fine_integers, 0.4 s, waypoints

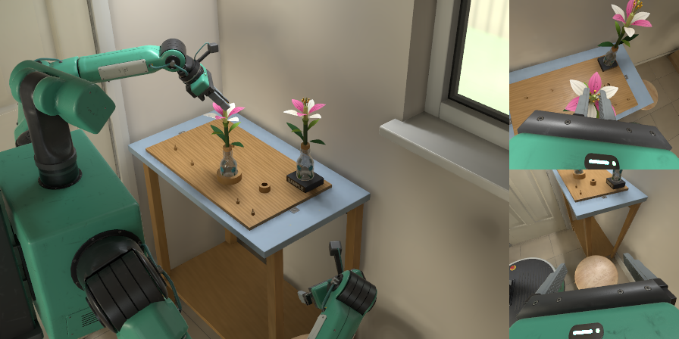R 546 -173 93, 22 75 -62, 97 -16 16, 110. L 626 448 257, 58 -23 -78, -37 -93 -1, 18. Base. Camera -153 -1129 1209, 40 73 -56, 86 -50 -3
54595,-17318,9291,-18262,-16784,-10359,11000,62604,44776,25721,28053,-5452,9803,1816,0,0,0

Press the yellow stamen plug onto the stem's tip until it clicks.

54478,-17345,9350,-18257,-16781,-10374,11000,62604,44776,26121,28112,-5305,9639,0,20,31,1
